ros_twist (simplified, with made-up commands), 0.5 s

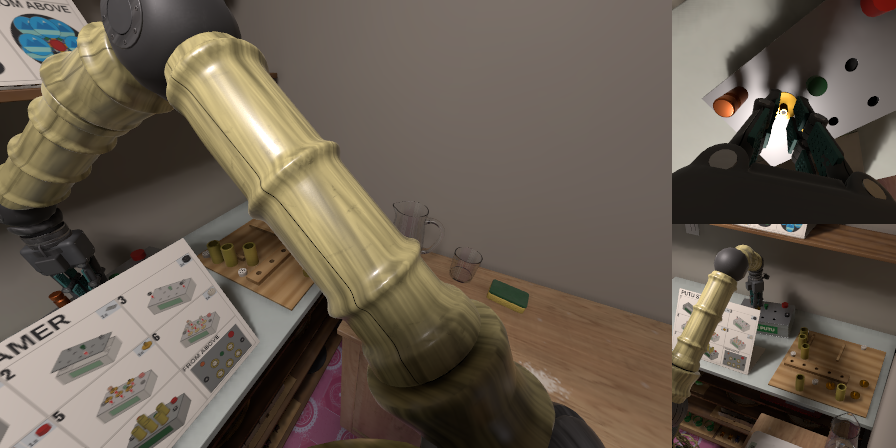R 773 169 125, 0 0 -100, -26 -97 0, 20. Base. Camera 122 -53 572, 66 -50 -56, -60 -80 0

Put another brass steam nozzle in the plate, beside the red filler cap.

twist: {linear: {x: -0.002, y: -0.164, z: 0.040}, angular: {x: 0.01, y: 0.00, z: 0.06}}
gripper: {position: 0.026}
cmd_vel: {linear: {x: 0.000, y: 0.000}, angular: {z: 0.000}}
